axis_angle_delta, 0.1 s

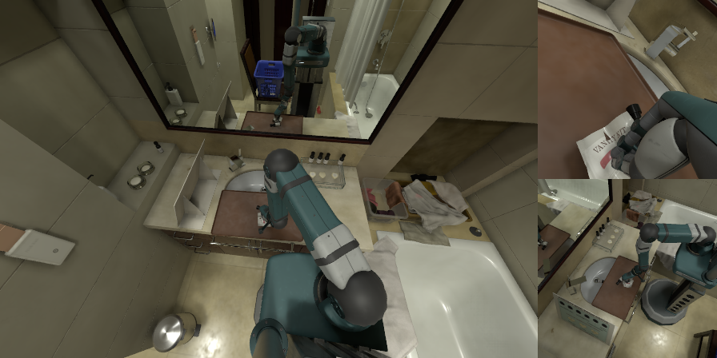R 405 263 802, 0 4 -100, 84 54 2, 0, tips 14 36 122, 20 41 122, 4 46 125. Base. Head 8 55. Camera 11 183 1754, 57 8 -82, 14 -99 0

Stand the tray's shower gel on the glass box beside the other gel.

position: 0.0 0.0 0.7; rotation: 0.74 -0.64 -0.19 0.3; gripper: 0.0; thumb: 0.6 3.2 -1.6; index: -0.2 -1.8 -1.1; middle: 0.1 -1.2 -0.8
base: 0.0 0.0 0.0
head: 0.0 -0.1
